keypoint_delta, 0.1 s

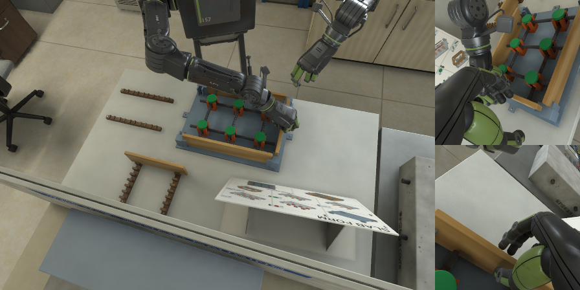R 156 839 482, 4 100 -2, 96 -5 -28, 24, tips 15 27 124, 24 66 125, 6 66 125, -10 40 62, -21 39 57. L 224 724 598, 0 100 -1, 82 0 57, 49, tips 15 -15 124, 24 -79 125, 6 -78 125, -10 -40 66, -22 -40 60. Base. Camera 916, -8 89 44, 100 9 0

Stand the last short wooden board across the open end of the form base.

R499481500496501502504500498t500500500i500501500m500500500r500500502l500500502 L500500500504500503496500498t500500500m500500500r500500500l500500500 B500500500
